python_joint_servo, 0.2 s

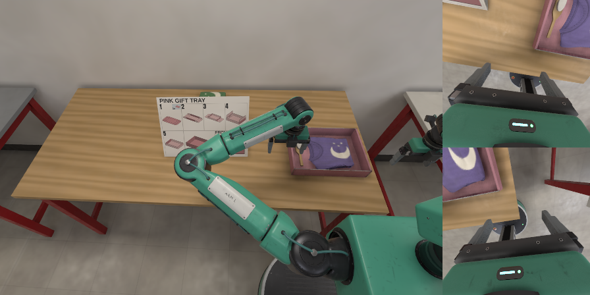R joints 101 54 -83 128 106 -99 76, 428 -211 1012, 0 0 -100, -1 -100 0, 110. L joints 100 57 -78 122 106 -104 68, 456 249 1036, -1 0 -100, -1 -100 0, 110. Torso joints 547. Base. Camera -64 441 1777, 58 6 -81, 5 -100 -4
right.servo_j([1.770, 0.939, -1.440, 2.236, 1.844, -1.722, 1.334])
right.gripper.move(0.110)
left.servo_j([1.743, 0.987, -1.364, 2.134, 1.849, -1.819, 1.183])
left.gripper.move(0.110)
torso.move(0.547)
base.move(0.000, 0.000, 0.000)

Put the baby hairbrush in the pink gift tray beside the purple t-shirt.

right.servo_j([1.793, 0.959, -1.419, 2.258, 1.885, -1.743, 1.345])
left.servo_j([1.750, 1.040, -1.348, 2.159, 1.868, -1.837, 1.162])
